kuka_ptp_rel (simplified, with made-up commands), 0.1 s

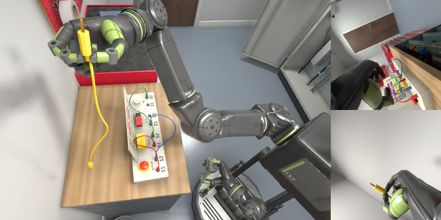R joints 109 16 40 62 27 -95 52, 536 -397 713, 43 88 18, 89 -46 10, 0, tips 18 37 106, 19 55 107, 6 45 62, -10 43 56, -22 42 51. L joints 66 7 -94 114 21 -25 -34, 297 -253 128, 60 -74 -31, 78 63 1, 15, tips 17 -26 106, 17 -68 108, 6 -44 74, -10 -40 66, -21 -39 59. Torso joints 470. Base. Camera 568 -195 901, -35 -40 -85, -81 58 6

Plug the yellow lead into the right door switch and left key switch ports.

R: PTP_REL {A1 -0.53, A2 -0.94, A3 -1.10, A4 6.88, A5 0.90, A6 -4.63, A7 3.98}
R: GRIP(0.2)
